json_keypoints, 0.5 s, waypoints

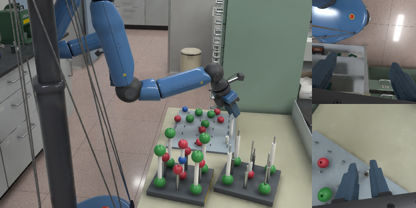R 583 -232 124, 52 12 -85, 24 -97 0, 23. L 196 216 148, 0 0 -100, 54 84 0, 94. Base. Camera -114 -1432 761, 27 87 -41, 96 -29 0
{"right": {"points": [521.2, -246.5, 225.8, 578.1, -211.0, 124.0, 588.2, -252.6, 124.2]}, "left": {"points": [195.9, 216.0, 267.5, 226.5, 263.9, 147.5, 165.3, 167.7, 147.6]}, "base": [0.0, 0.0, 0.000]}

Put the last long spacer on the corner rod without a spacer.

{"right": {"points": [521.1, -248.2, 182.8, 578.0, -212.3, 81.2, 588.2, -253.9, 81.2]}, "left": {"points": [195.8, 215.9, 267.6, 226.4, 263.8, 147.5, 165.2, 167.6, 147.7]}}
